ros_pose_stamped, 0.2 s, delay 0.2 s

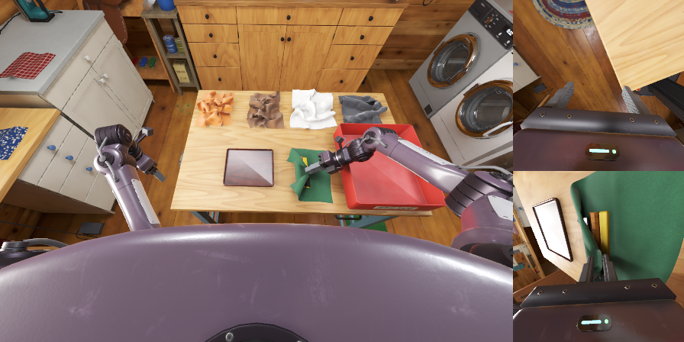R 475 -229 35, 0 67 -74, 0 -74 -67, 16. L 429 393 114, -1 0 -100, -54 -84 0, 92. Base. Head 0 63. Camera 119 -1 736, 45 0 -89, 0 -100 0
right_pose: {position: {x: 0.4755, y: -0.2288, z: 0.0353}, orientation: {x: -0.934, y: 0.001, z: 0.000, w: 0.358}}
right_gripper: {position: 0.0161}
left_pose: {position: {x: 0.4289, y: 0.3935, z: 0.1143}, orientation: {x: 0.960, y: -0.279, z: -0.002, w: 0.002}}
left_gripper: {position: 0.0920}
base: {forward: 0.0000, left: 0.0000, turn_left: 0.000}
head: {pan: -0.001, tilt: 1.100}

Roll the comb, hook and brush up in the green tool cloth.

right_pose: {position: {x: 0.4757, y: -0.2397, z: 0.0405}, orientation: {x: -0.934, y: 0.001, z: 0.001, w: 0.358}}
right_gripper: {position: 0.0201}
left_pose: {position: {x: 0.4289, y: 0.3935, z: 0.1142}, orientation: {x: 0.960, y: -0.279, z: -0.002, w: 0.002}}
base: {forward: 0.0000, left: -0.0001, turn_left: 0.000}
head: {pan: 0.000, tilt: 1.099}
